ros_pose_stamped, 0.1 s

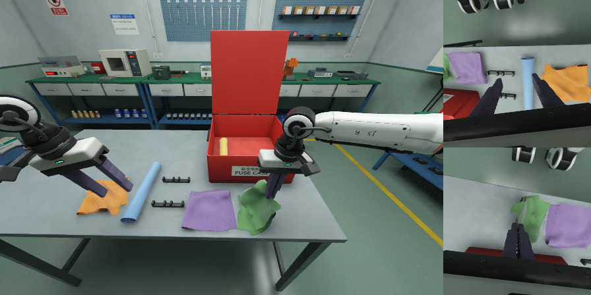R 460 -159 906, -1 6 -100, -1 100 6, 3. L 432 310 966, 13 -20 -97, -8 97 -22, 70. Base. Head 0 36. Camera 157 0 1316, 81 0 -59, 0 -100 0
right_pose: {position: {x: 0.4599, y: -0.1588, z: 0.9064}, orientation: {x: 0.007, y: -1.000, z: -0.031, w: 0.003}}
right_gripper: {position: 0.0030}
left_pose: {position: {x: 0.4323, y: 0.3098, z: 0.9659}, orientation: {x: -0.048, y: 0.991, z: -0.106, w: 0.061}}
left_gripper: {position: 0.0700}
base: {forward: 0.0000, left: 0.0000, turn_left: 0.000}
head: {pan: 0.001, tilt: 0.630}

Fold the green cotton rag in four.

right_pose: {position: {x: 0.4608, y: -0.1521, z: 0.9183}, orientation: {x: 0.007, y: -1.000, z: -0.022, w: 0.002}}
right_gripper: {position: 0.0000}
left_pose: {position: {x: 0.4322, y: 0.3097, z: 0.9661}, orientation: {x: -0.048, y: 0.991, z: -0.106, w: 0.061}}
base: {forward: 0.0001, left: 0.0000, turn_left: 0.000}
head: {pan: 0.001, tilt: 0.632}
